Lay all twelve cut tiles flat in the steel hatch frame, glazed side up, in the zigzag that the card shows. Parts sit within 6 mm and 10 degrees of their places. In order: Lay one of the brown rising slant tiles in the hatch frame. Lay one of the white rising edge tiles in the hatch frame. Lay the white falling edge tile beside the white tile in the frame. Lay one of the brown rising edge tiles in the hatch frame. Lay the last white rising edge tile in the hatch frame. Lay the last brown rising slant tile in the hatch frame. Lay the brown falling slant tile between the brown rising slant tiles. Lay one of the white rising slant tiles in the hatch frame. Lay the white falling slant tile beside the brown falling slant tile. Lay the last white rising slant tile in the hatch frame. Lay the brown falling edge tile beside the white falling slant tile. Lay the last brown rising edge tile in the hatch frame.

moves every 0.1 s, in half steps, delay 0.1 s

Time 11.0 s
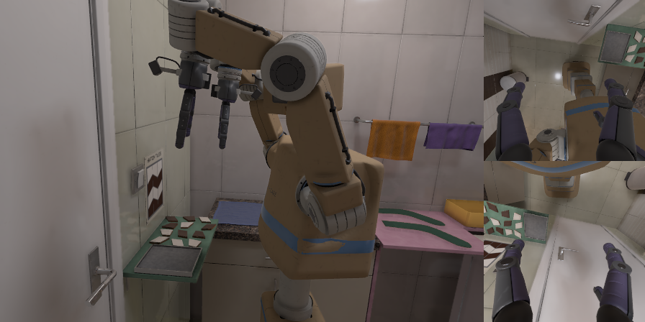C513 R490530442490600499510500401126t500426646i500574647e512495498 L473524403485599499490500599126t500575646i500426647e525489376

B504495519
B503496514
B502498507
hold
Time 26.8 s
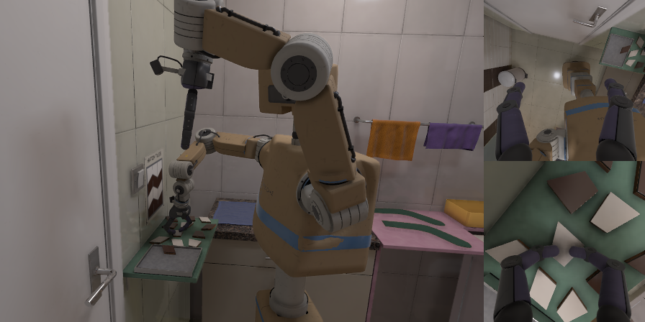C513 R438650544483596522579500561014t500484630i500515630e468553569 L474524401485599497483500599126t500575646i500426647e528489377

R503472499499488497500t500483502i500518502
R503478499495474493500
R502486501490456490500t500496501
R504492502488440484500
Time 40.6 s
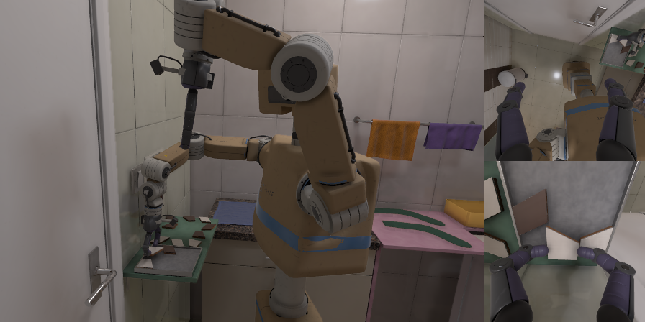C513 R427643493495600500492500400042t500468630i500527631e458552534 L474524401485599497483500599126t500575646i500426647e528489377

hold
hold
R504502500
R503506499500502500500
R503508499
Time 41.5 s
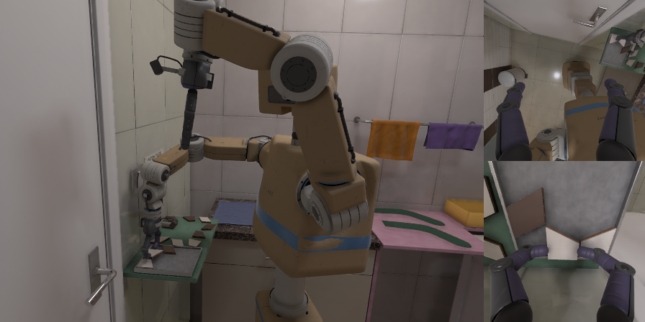C513 R426646493495600500492500400042t500468630i500527631e458554533 L474524401485599498483500599126t500575646i500426647e528489377

R502500501t500499502i500501500
Ri500502500
Rt500499501i500503500
Rt500501498i500505500
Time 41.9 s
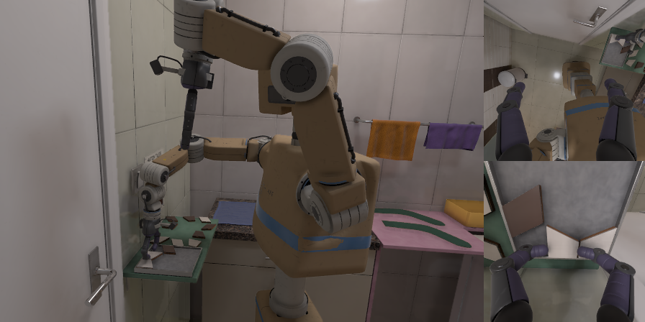C513 R426646492495600500492500400043t500467632i500528631e458554532 L474524401485599498483500599126t500575646i500426647e528489377

Rt500501498
hold
hold
R503498504t500499500
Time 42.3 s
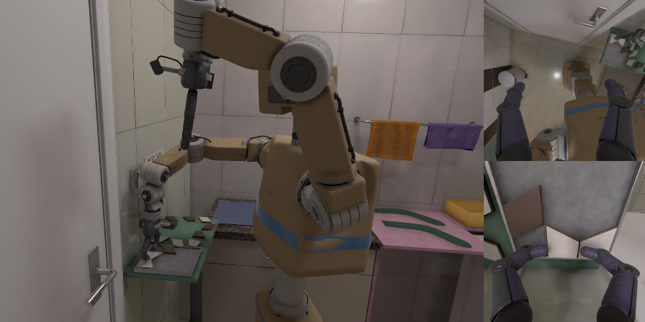C513 R426646492495600500492500400047t500468630i500532631e458554532 L474524401485599498483500599126t500575646i500426647e528489377

R504498505
hold
hold
hold
R502492501
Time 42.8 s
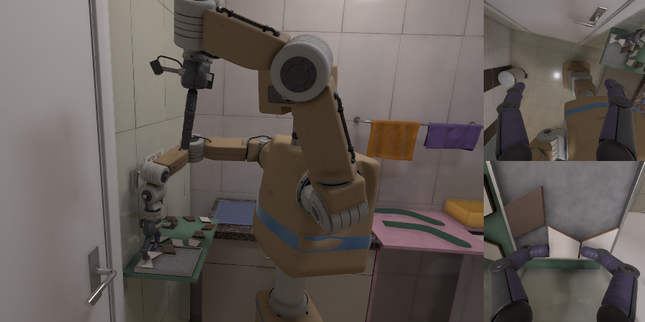C513 R426647493495600500492500400048t500468630i500532631e458554533 L474524401485599498483500599126t500575646i500426647e528489377

R504488502t500498502i500501502
R508486506
R513486514i500501501
R525490534501500498500
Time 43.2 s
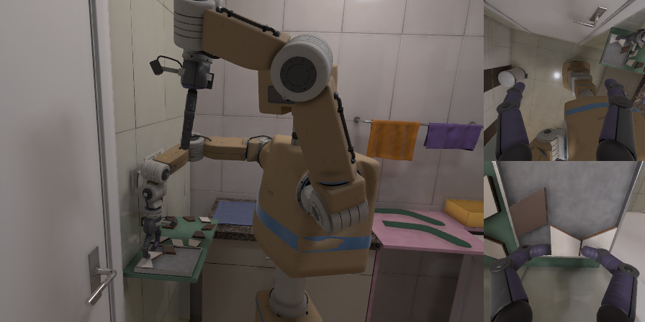C513 R427645494495600500492500400051t500466632i500533633e458553534 L474524401485599498483500599126t500575646i500426647e528489377

R540494556501502498500
R554496577501502498500e512492584
R564498589499502497500e521494591
R569498596500502496500e529496595
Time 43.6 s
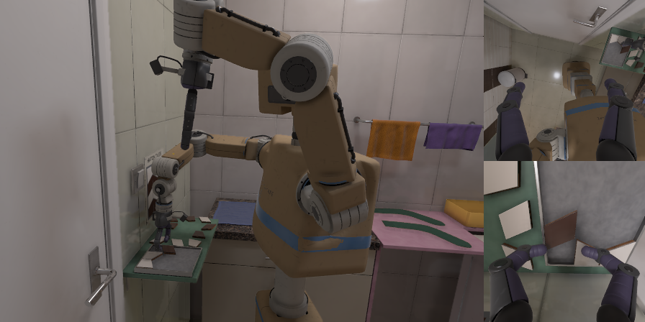C513 R437644509495600500490500400051t500466632i500533633e461551553 L474524401485599498483500599126t500575646i500426647e528489377

R569498596500502496500e537498592
R569498596500504496500
R569498596
R565498590502502496500
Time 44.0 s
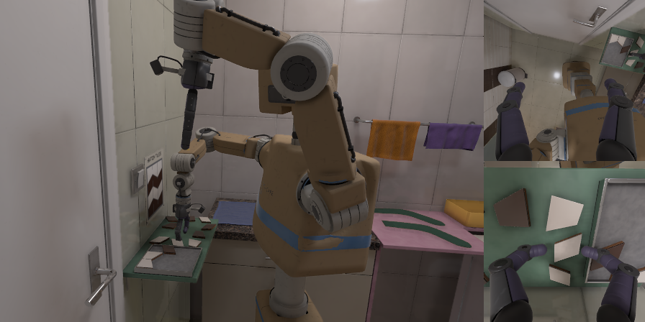C513 R451644529498600500488500401051t500466632i500533633e471551574 L474524401485599498483500599126t500575646i500426647e528489377

R560500582502502496500
R545504560500502496500
R531506539
R516504517
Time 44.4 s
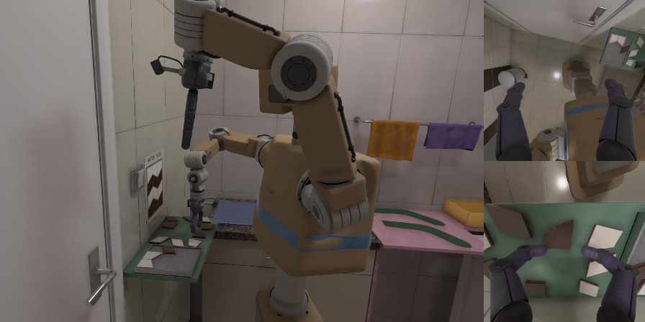C513 R461645542500600500487500401051t500466632i500533633e480553585 L474524401485599497483500599126t500575646i500426647e528489377

R506502506
R503500499
hold
hold
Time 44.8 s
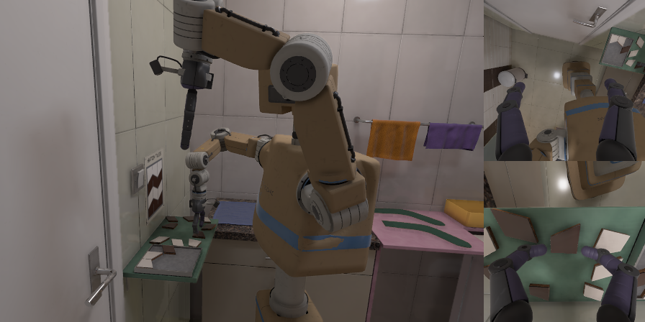C513 R462646544500600500487500401051t500466632i500533633e482553587 L474524401485599497483500599126t500575646i500426647e528489377

hold
hold
R502496496
hold
R502496496
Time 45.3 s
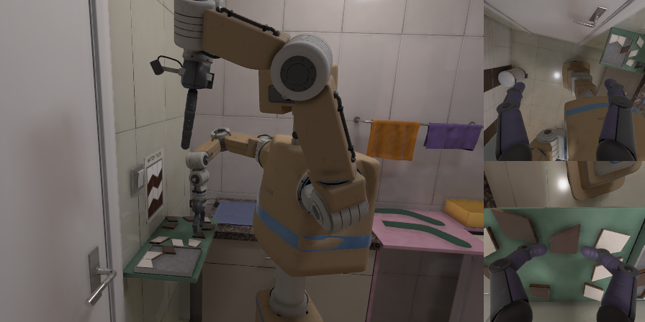C513 R462646544500600500487500401051t500466632i500533633e482553587 L474524401485599497483500599126t500575646i500426647e528489377

hold
hold
R504506497
R504516497
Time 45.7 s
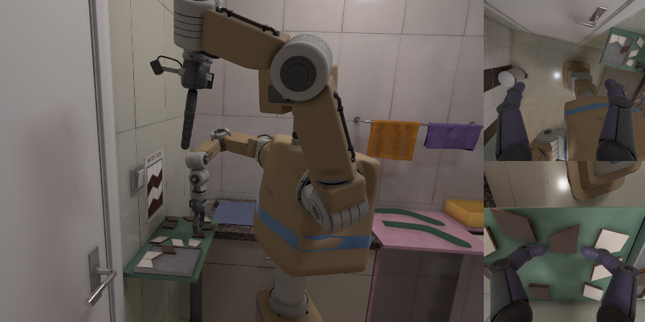C513 R462646544500600500487500401051t500466632i500533633e482553587 L474524401485599497483500599126t500575646i500426647e528489377

R504518497
R503516499t500506498i500494498
R503510499i500490498
R504504497i500496498
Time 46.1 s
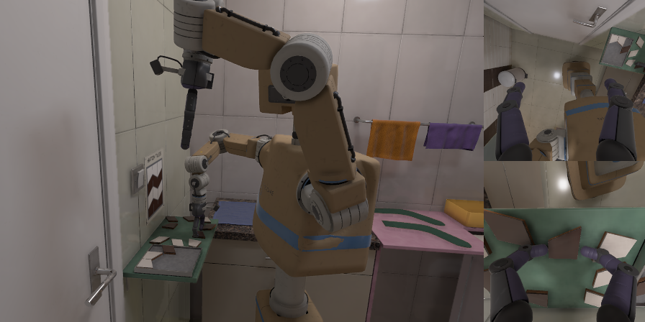C513 R462650544500600500487500401045t500469631i500530632e481555586 L474524401485599497483500599126t500575646i500426647e528489377

Rt500501499i500495499
Rt500498501i500496499
Rt500501500i500493498
hold
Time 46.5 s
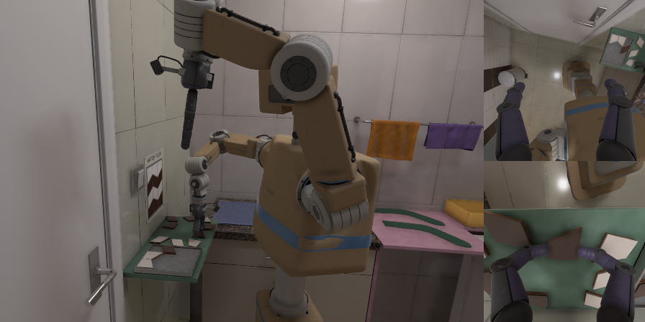C513 R462651544500600500487500401042t500469631i500527631e481556586 L474524401485599497483500599126t500575646i500426647e528489377

R501496498t500503498i500495498
R501490498t500504498i500494498
R503482499
R504470497
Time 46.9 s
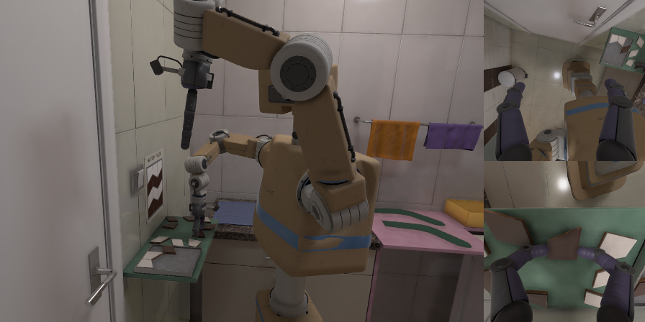C513 R462650544500600500487500401042t500468631i500527631e481556586 L474524401485599497483500599126t500575646i500426647e528489377

R503464495500496500500
R501466485500480500500
R502476471500462500500e479480480
R501486451500434500500
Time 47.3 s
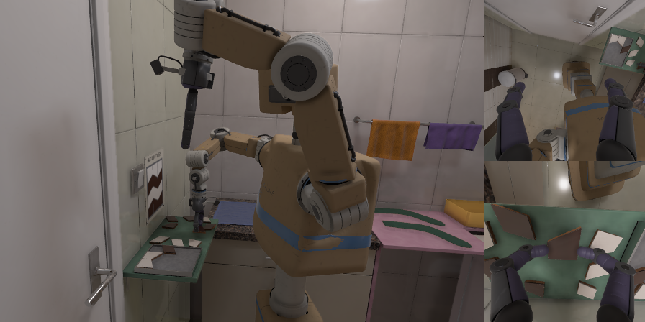C513 R462644542500600500497500400042t500468631i500527631e482553586 L474524401485599497483500599126t500575646i500426647e528489377

R499492434502410501500
R500496423500396500500
R501496419500390500500
R502498420500386500500e453490423
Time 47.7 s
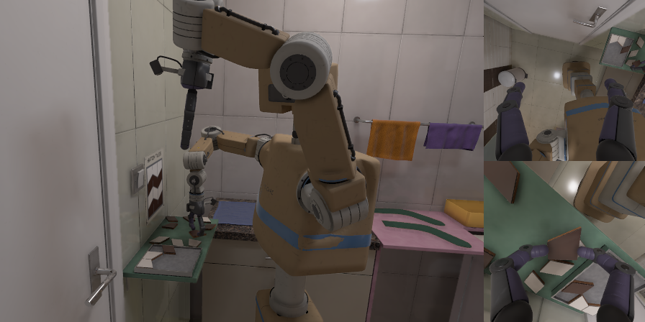C513 R461643525500600500568500427042t500468631i500527631e470551572 L474524401485599497483500599126t500575646i500426647e528489377

R502498417500386500500
R502496417500384500500
R501496419497386501500
R501496419497384501500
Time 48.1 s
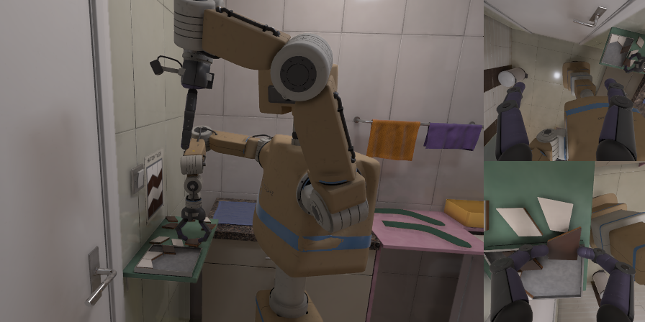C513 R461643508500600500600500503042t500468631i500527631e462549555 L474524401485599497483500599126t500575646i500426647e528489377

R501496419500384500500e479488416
R501498419500386500500e485486415
R501498419499386502500e492488414
R500498425499392502500
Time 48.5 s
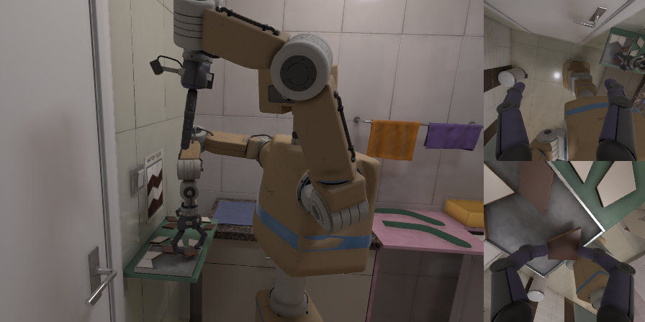C513 R460643493500600500572500570042t500468631i500527631e459547541 L474524401485599497483500599126t500575646i500426647e528489377

R500496432500400500500
R501498448498424499500
R502500467497450501500
R501500485497474501500
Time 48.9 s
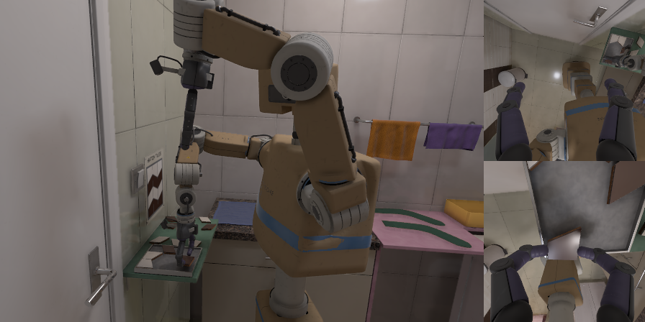C513 R460643479501600500515500599042t500468631i500527631e459546526 L474524401485599498483500599126t500575646i500426647e528489377

R502498496
hold
hold
hold
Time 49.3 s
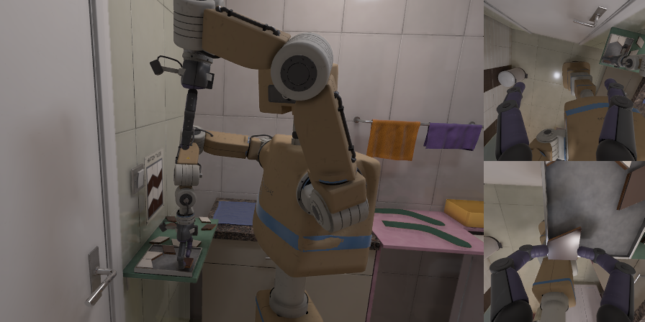C513 R460643478500600500508500600042t500468631i500527631e459546524 L474524401485599498483500599126t500575646i500426647e528489377

hold
hold
R503498504
hold
hold
R504498502
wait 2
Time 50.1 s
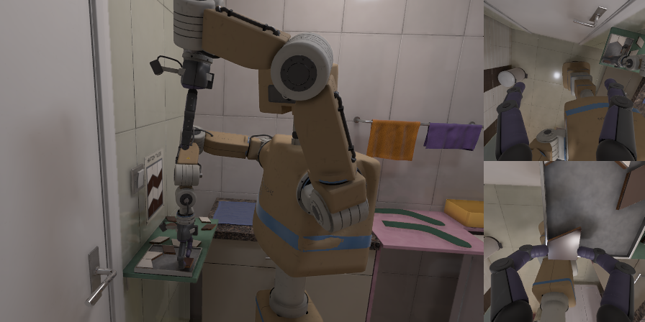C513 R460643478500600499508501600042t500468631i500527631e459546525 L474524401485599498483500599126t500575646i500426647e528489377

R503502504502498501500
R504508505
R505510503
R504510502
R503508499
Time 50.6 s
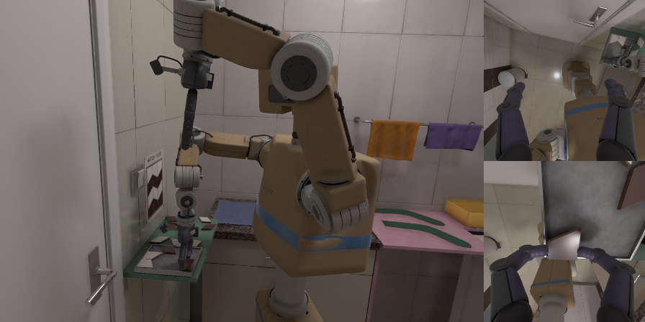C513 R460645479500600500507500600042t500468631i500527631e459547524 L474524401485599498483500599126t500575646i500426647e528489377

R505504496t500503499i500496499
R505502498t500501500i500499500
Rt500499502i500501500
Rt500498503i500502500
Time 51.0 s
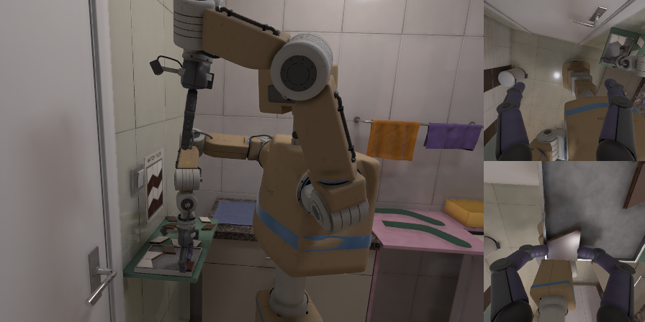C513 R461647478500600500507500600042t500469631i500527631e459548523 L474524401485599498483500599126t500575646i500426647e528489377

R502498501t500499501i500503500
Rt500501498i500504500
Rt500501497
hold
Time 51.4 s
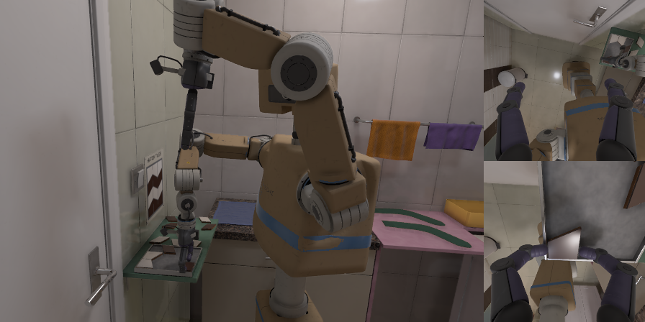C513 R461647478500600500507500600045t500468631i500530631e459548523 L474524401485599498483500599126t500575646i500426647e528489377

R504492502
R503488504
R501484510500502500500
R502484522500504500500t500505500i500494500
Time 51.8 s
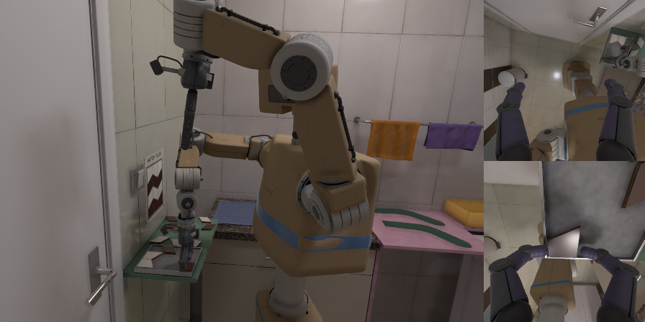C513 R461646478500600500507500600046t500468630i500531631e459548523 L474524401485599498483500599126t500575646i500426647e528489377

R500488550500510500500t500511500i500488500
R499494581500516500500t500512500i500488500
R499498611500522500500t500511500i500489500
R499498629500526500500i500494500e516492622
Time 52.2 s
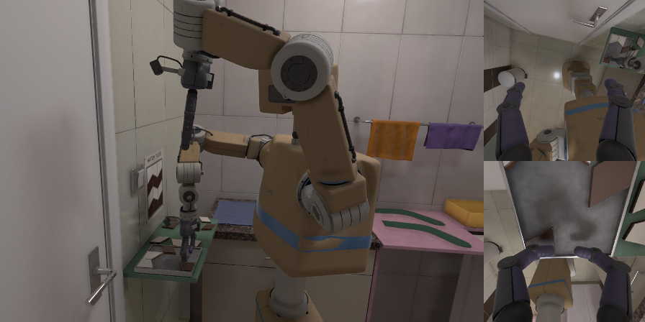C513 R460644491500600500516500599024t500479630i500520631e458546534 L474524401485599498483500599126t500575646i500426647e528489377

R499498633500526500500t500495500i500498499e529492624
R500500623500524500500t500497498i500495497
R501504591500518500500t500502500i500499500
R502506560503512499500t500503500
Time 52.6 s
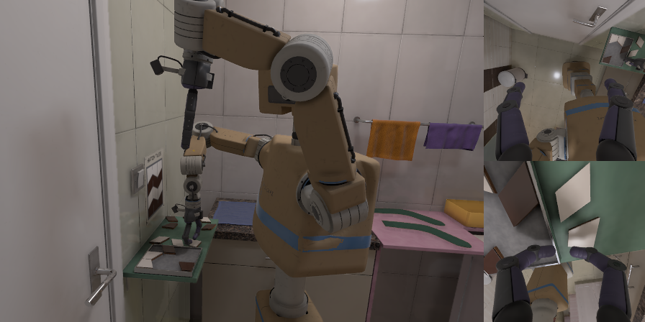C513 R460644518500600499534501594018t500480629i500515629e464545560 L474524401485599497483500599126t500575646i500426647e528489377

R500504530503506499500t500502500i500498500
R500502509t500502500i500500501
Ri500497499
Ri500501500
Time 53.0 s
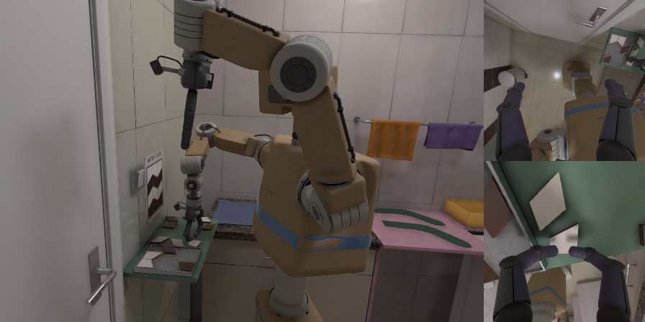C513 R459646524500600500538500593014t500483630i500514631e468546568 L474524401485599497483500599126t500575646i500426647e528490377

hold
hold
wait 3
R502496496
hold
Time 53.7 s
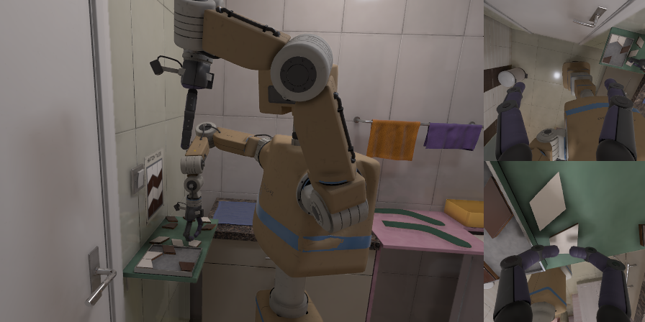C513 R460646524500600500538500593014t500484630i500515630e468546568 L474524401485599497483500599126t500575646i500426647e528489377

hold
R504498497
hold
R503502499
R504512500
R504518500
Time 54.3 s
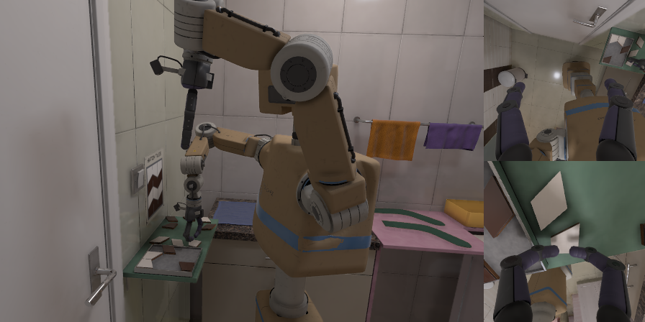C513 R460646523500600500538500593014t500484630i500515630e467547567 L474524401485599497483500599126t500575646i500426647e528489377

R503514499499500502500
R503508499
R503506499
R502502501
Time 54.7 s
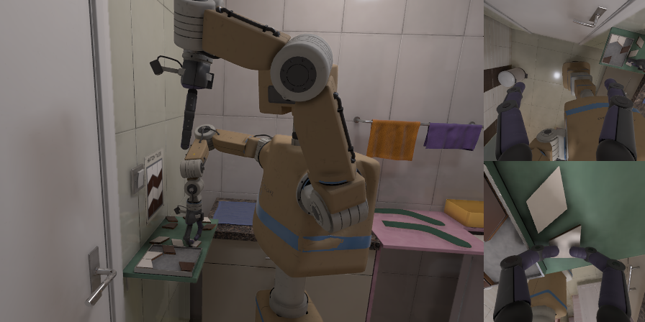C513 R460650523500600500538500593014t500484630i500515630e467549567 L474524401485599497483500599126t500575646i500426647e528489377

R504500502
R508498506
R509498512
R509496514
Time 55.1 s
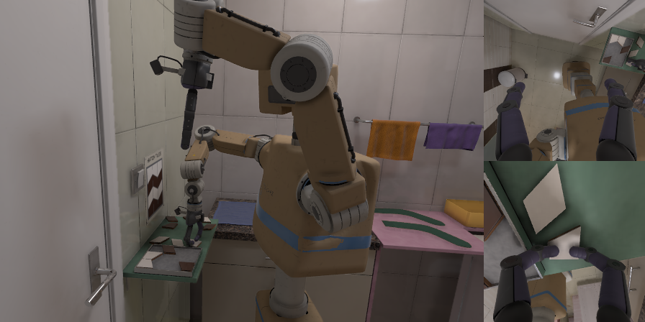C513 R460650524500600500538500593014t500484630i500515630e467550568 L474524401485599497483500599126t500575646i500426647e528489377

R509496514e509514516
R509498512
R509498509
R504494505
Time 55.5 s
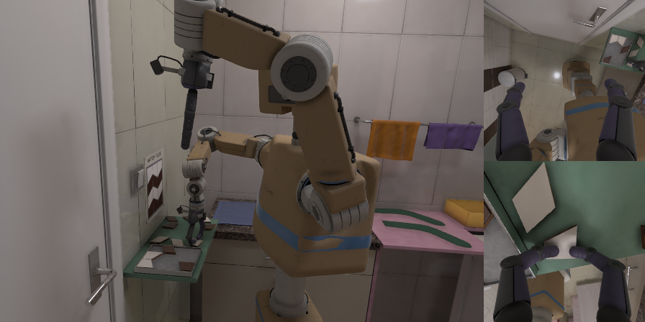C513 R462650527500600500538500593014t500484630i500515630e469551572 L474524401485599497483500599126t500575646i500426647e528489377

R504486502
R503480499t500487502i500513501
R504474497t500482502i500519502
R503476499501498498500i500516502
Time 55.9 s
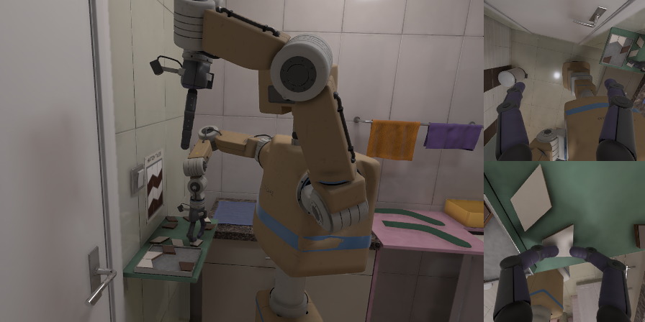C513 R462648528500600500538501593027t500477631i500521631e470550573 L474524401485599497483500599126t500575646i500426647e528489377

R501482498499496497500
R501490498498494495500
R501496498498494495500
R503500499498494495500
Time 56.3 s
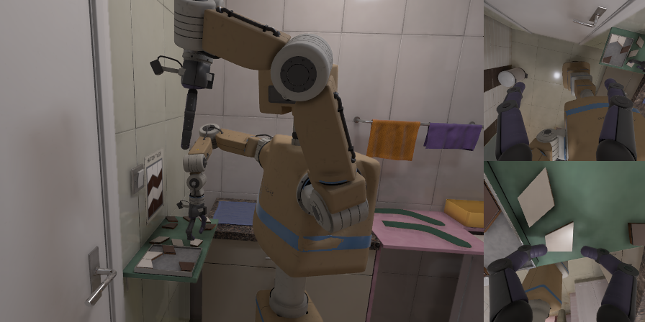C513 R462645528502600499535500594050t500466632i500533633e471548573 L474524401485599497483500599126t500575646i500426647e528489377

R503502499
R503502499
R503500499500498500500
hold
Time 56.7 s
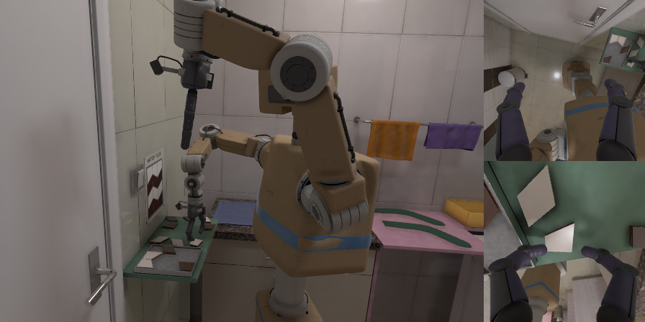C513 R462646528504600498533500595050t500466632i500533633e471549573 L474524401485599497483500599126t500575646i500426647e528489377

hold
R501502494493500501500
R499506490486500504500
R500508491486500504500
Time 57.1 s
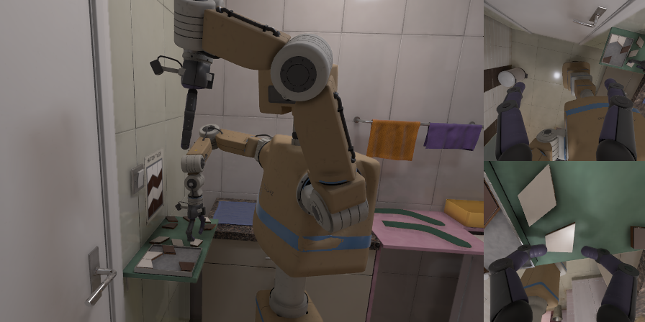C513 R462647527504600495532504595050t500466632i500533633e472550576 L474524401485599497483500599126t500575646i500426647e528489377

R501508494492500502500
R500512496495500502500
R501516498
R503512499
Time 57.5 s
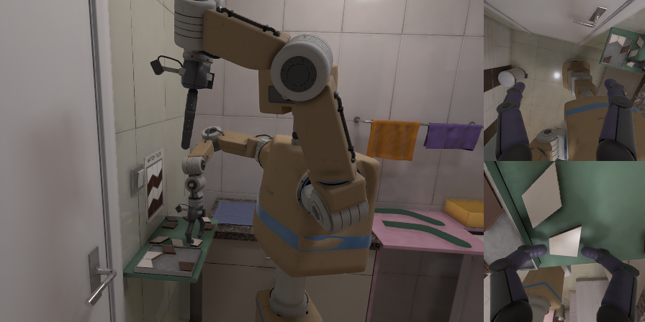C513 R461649526502599489532509594050t500466632i500533633e474552577 L474524401485599497483500599126t500575646i500426647e528489377

R504506502503500499500
R504500505511500497500
R506496506518500496500
R504494502515500497500
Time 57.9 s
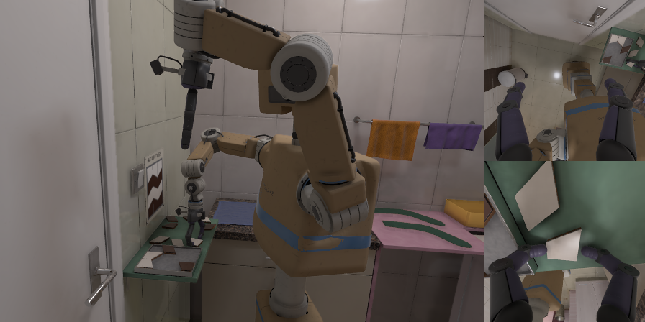C513 R461651527504600492532506595050t500466632i500533633e472553576 L474524401485599497483500599126t500575646i500426647e528489377

hold
hold
Rt500505498i500495498
hold
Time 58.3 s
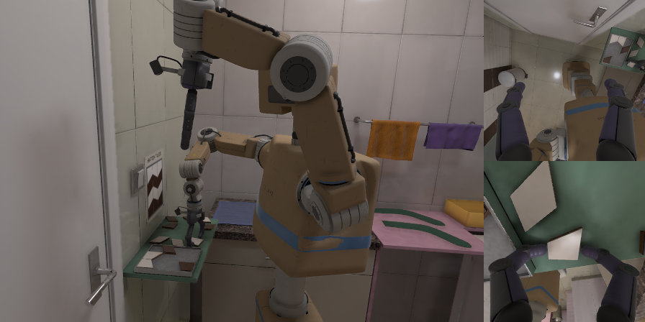C513 R462651527505600499532500595050t500466632i500533633e470552572 L474524401485599497483500599126t500575646i500426647e528489377

R503498499
Rt500503500i500494500
Rt500505500i500497499
Rt500507499i500494498
hold
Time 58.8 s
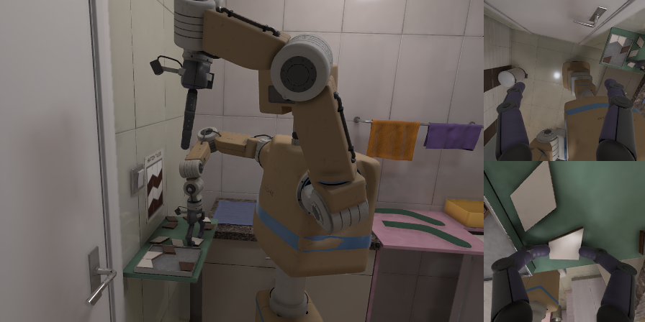C513 R462651527505600499532500595042t500471631i500529631e470552572 L474524401485599497483500599126t500575646i500426647e528489377

hold
R503492499t500505498
R503482499
R503472499
R501466498500504500500i500492497
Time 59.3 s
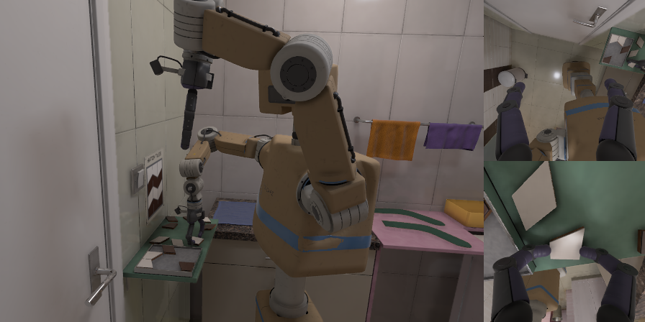C513 R462649527505600499532500595041t500472631i500530631e470551572 L474524401485599497483500599126t500575646i500426647e528489377

R496468495500518500500
R488474489500534500500
R479484484500560500500e493492487
R468492478500582500500e489496483
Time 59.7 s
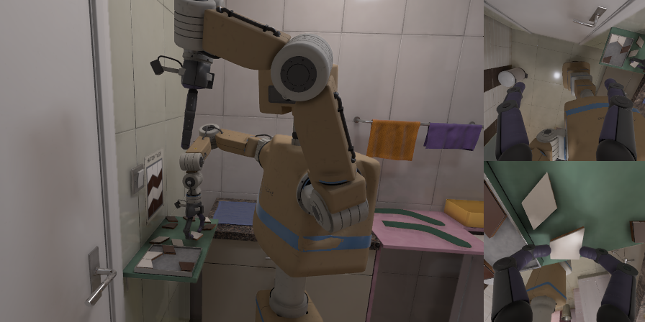C513 R460643526505600498544500590041t500472631i500530631e470548573 L474524401485599497483500599126t500575646i500426647e528489377

R464496474500596500500e486504479
R462498473500600500500e485508474
R462498473500602500500
R461496472499606502500
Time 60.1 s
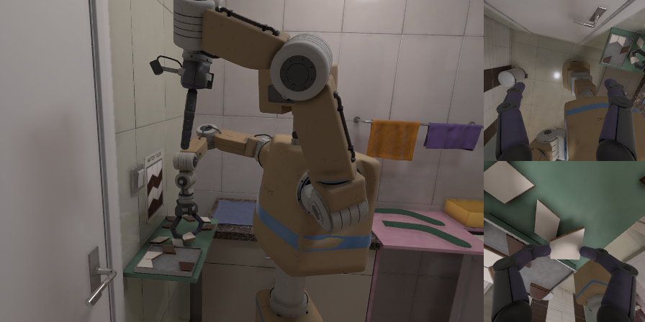C513 R452643521503600495590499544041t500472631i500530631e468548569 L474524401485599497483500599126t500575646i500426647e528489377

R461496472501606503500
R461498472502602501500
R461498472500606500500
R461496472499606502500e484508462
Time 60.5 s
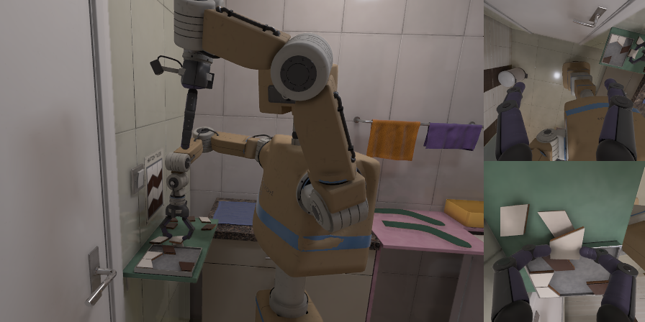C513 R443643516499600495595500469041t500472631i500530631e465551563 L474524401485599497483500599126t500575646i500426647e528489377

R461496472499606502500e484504453
R461496472500604500500e483496448
R464498474500598500500e485498449
R466498475501592503500e486494449
